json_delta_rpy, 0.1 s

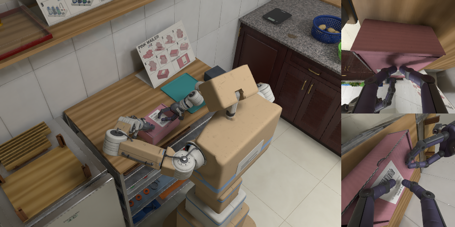R 447 -4 99, 50 61 -61, 39 48 79, 12, tips 0 -13 144, 0 16 146. L 462 72 92, 16 -67 -72, 98 22 2, 3, tips 0 10 145, 0 -10 146. Base. Camera -438 813 1484, 47 -47 -75, -71 -71 0

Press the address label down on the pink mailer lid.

{"right": {"position": {"x": -5.4, "y": 6.5, "z": 0.8}, "grip": 0.21, "thumb": {"thumb_x": 0.0, "thumb_y": -1.2, "thumb_z": 0.2}}, "left": {"position": {"x": 0.1, "y": -0.3, "z": 0.0}, "grip": 0.09}}
